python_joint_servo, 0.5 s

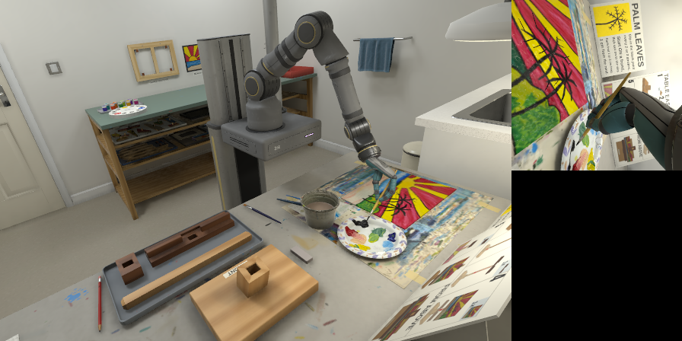R joints -11 46 7 115 51 -34 -67, 512 57 68, 13 -45 -88, 96 27 0, 0, tips 13 35 105, 17 44 105, 3 46 106. Torso joints 584. Base. Camera 895 -626 551, -74 50 -45, 59 80 -10
arm.servo_j([-0.188, 0.802, 0.116, 2.011, 0.883, -0.587, -1.165])
arm.gripper.move(0.000)
arm.move_thumb(0.013, 0.035, 0.105)
arm.move_index(0.017, 0.044, 0.105)
arm.move_middle(0.003, 0.046, 0.106)
torso.move(0.584)
base.move(0.000, 0.000, 0.000)

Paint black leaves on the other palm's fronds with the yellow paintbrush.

arm.servo_j([-0.370, 0.828, 0.143, 1.892, 1.084, -0.575, -1.344])
arm.move_thumb(0.012, 0.040, 0.103)
arm.move_index(0.017, 0.042, 0.104)
arm.move_middle(0.004, 0.042, 0.103)
base.move(0.000, 0.000, -0.001)
